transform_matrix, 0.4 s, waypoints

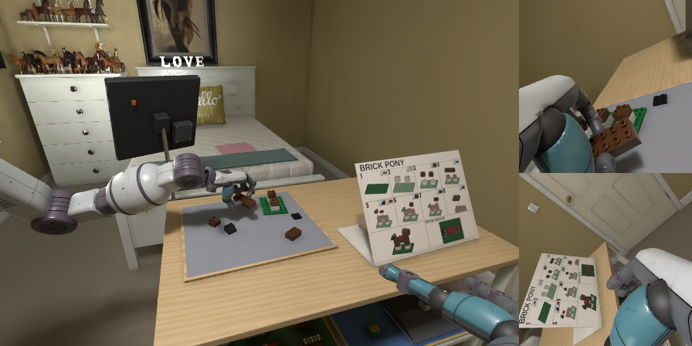R 671 -533 252, 52 82 -24, 76 -57 -31, 119, tips 21 -14 152, 30 130 154, 6 130 155. L 796 73 80, 36 -5 -93, -93 -5 -36, 13, tips 25 -34 133, 26 -81 135, 9 -56 79. Base. Camera 303 -574 541, 60 69 -40, 75 -66 0
right matrix: 0.391 0.761 0.518 0.671 0.027 -0.572 0.820 -0.533 0.920 -0.307 -0.244 0.252; gripper: 0.119; thumb: 0.021 -0.014 0.152; index: 0.030 0.130 0.154; middle: 0.006 0.130 0.155
left matrix: 0.032 -0.933 0.359 0.796 -0.997 -0.054 -0.050 0.073 0.066 -0.357 -0.932 0.080; gripper: 0.013; thumb: 0.025 -0.034 0.133; index: 0.026 -0.081 0.135; middle: 0.009 -0.056 0.079
base: 0.000 0.000 0.000

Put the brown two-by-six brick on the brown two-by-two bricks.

right matrix: 0.391 0.761 0.518 0.670 0.026 -0.571 0.820 -0.533 0.920 -0.307 -0.243 0.252
left matrix: -0.347 -0.918 0.193 0.893 -0.937 0.346 -0.038 0.071 -0.032 -0.194 -0.980 0.085; gripper: 0.000; thumb: 0.026 -0.050 0.127; index: 0.029 -0.065 0.128
